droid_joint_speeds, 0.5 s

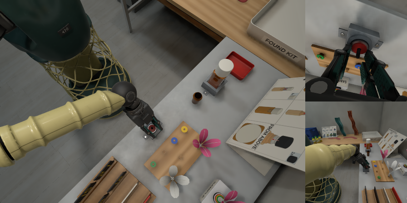R joints 109 31 59 117 60 63 -83, 744 -44 60, 53 0 -85, 1 100 1, 31. Torso joints 583. Camera 860 -122 784, -26 22 -94, 74 67 -5

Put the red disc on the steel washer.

[0.00, 0.00, 0.00, 0.00, 0.00, 0.00, 0.00, 0.62, 0.000]
